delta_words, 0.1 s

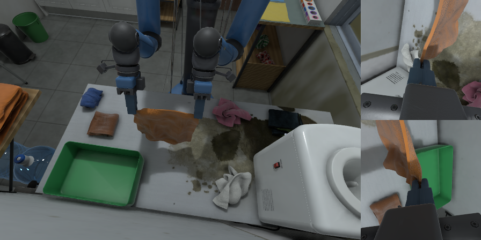R -153 493 291, -3 85 -53, -6 -53 -85, 3. L 72 494 277, -4 85 -53, 5 53 85, 3. Base. Camera 1540, 2 89 46, 100 -2 0

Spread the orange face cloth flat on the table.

R up 19 away 1 tipaway 0 close 3 L up 20 away 1 tipaway 0 open 2 B500500500
